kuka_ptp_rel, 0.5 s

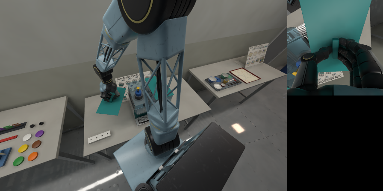R joints 18 10 26 130 -3 36 -36, 534 60 376, 7 5 -100, 70 71 9, 14, tips 0 -19 175, 30 18 178, 0 18 178, -30 18 178. Torso joints 588. Base. Camera 0 156 993, 49 -39 -78, -62 -79 0

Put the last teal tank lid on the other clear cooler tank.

PTP_REL {A1 12.59, A2 -7.40, A3 -4.07, A4 0.24, A5 6.87, A6 8.72, A7 -39.30}
GRIP(0.0)
